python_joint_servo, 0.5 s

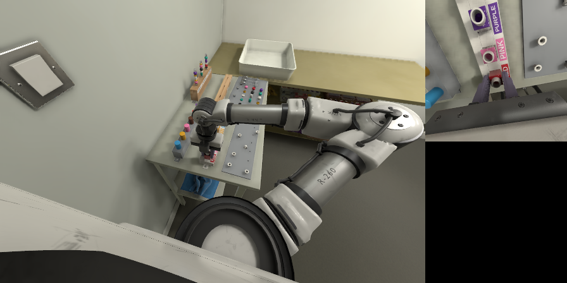R joints 47 106 -90 138 -79 78 90, 540 124 48, 0 0 -100, 0 -100 0, 27. Torso joints 540. Camera 242 20 544, 59 16 -79, 27 -96 0
arm.servo_j([0.820, 1.843, -1.574, 2.400, -1.386, 1.369, 1.563])
arm.gripper.move(0.027)
torso.move(0.540)

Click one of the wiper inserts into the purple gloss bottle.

arm.servo_j([1.008, 1.906, -1.411, 2.447, -1.407, 1.395, 1.469])
